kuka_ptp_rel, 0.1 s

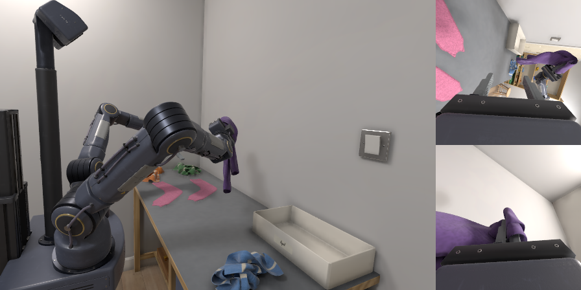R joints 26 36 50 98 104 41 83, 569 2 1169, 47 81 34, -63 4 78, 4. L joints 58 31 44 78 26 80 -12, 502 300 1005, 24 -88 -42, 11 -40 91, 66. Torso joints 409. Base. Camera 94 -906 1231, 44 89 -14, 90 -44 4

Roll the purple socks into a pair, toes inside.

R: PTP_REL {A1 -0.49, A2 -0.34, A3 -0.95, A4 -0.05, A5 -0.14, A6 0.65, A7 -7.40}
R: GRIP(0.1)
